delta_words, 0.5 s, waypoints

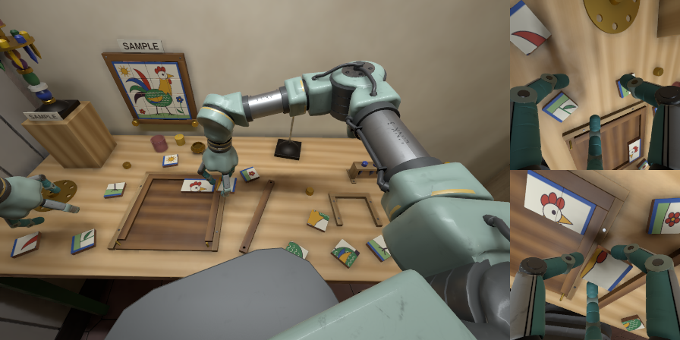R -101 487 398, -9 100 1, 99 9 -10, 48, tips 0 -26 144, 33 13 145, -33 14 145. L -530 470 303, -9 92 38, -34 -39 86, 77, tips 0 46 146, 40 -24 147, -41 -23 147. Base. Head -21 47. Camera 571, 0 73 68, 100 0 0

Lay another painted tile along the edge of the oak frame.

R left 82 down 36 near 36 ccw 5 close 15t500500500i486497497m515497496 L left 111 down 47 near 55 ccw 7 tipleft 3 open 1t500500500i500500500m500500500 B500500500
